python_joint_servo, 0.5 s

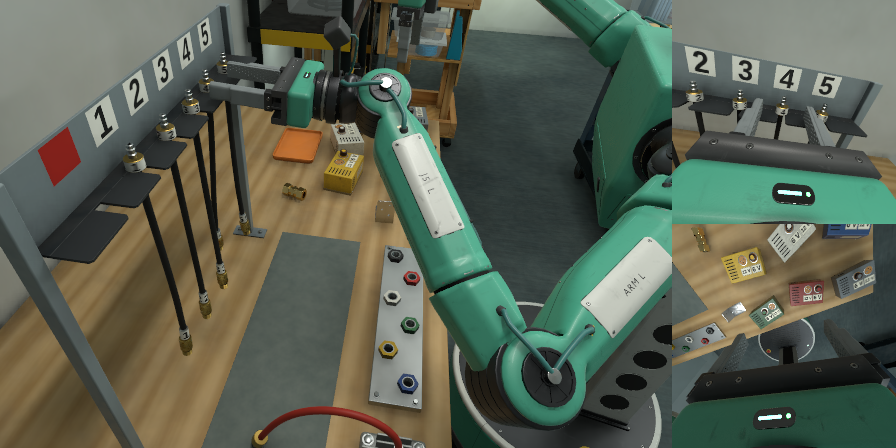R joints 117 25 -93 90 -66 98 -114, 573 -74 1114, 0 0 -100, 0 -100 0, 110. L joints 60 59 -37 112 9 -60 58, 714 420 1201, 97 21 7, 21 -98 1, 59. Torso joints 540. Camera 380 922 1450, 25 -72 -64, -93 -35 4
right.servo_j([2.038, 0.437, -1.628, 1.571, -1.148, 1.711, -1.990])
right.gripper.move(0.110)
left.servo_j([1.050, 1.037, -0.645, 1.963, 0.165, -1.043, 1.011])
left.gripper.move(0.059)
torso.move(0.540)

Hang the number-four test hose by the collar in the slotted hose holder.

right.servo_j([2.036, 0.437, -1.629, 1.570, -1.149, 1.709, -1.991])
left.servo_j([0.974, 1.208, -0.569, 2.277, 0.230, -1.217, 1.113])
left.gripper.move(0.080)
torso.move(0.541)
